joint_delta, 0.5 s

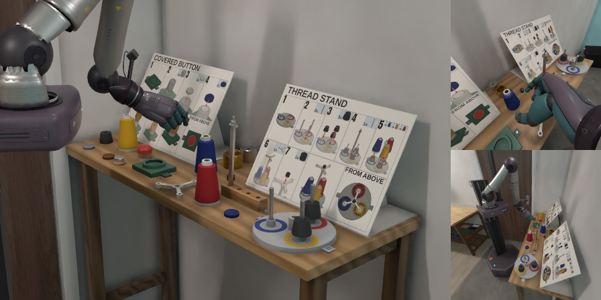R joints -35 50 25 132 45 -66 41, 366 317 181, 32 62 -72, 89 -46 -1, 35, tips 15 12 124, 15 81 125, 7 43 74, -10 40 66, -21 39 59. Torso joints 812. Base. Camera 359 -1384 674, 8 94 -32, 100 -9 0

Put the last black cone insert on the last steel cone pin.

R361544563381591487405501t500500500i500501500m500500500r500500500l500500500 B500500500
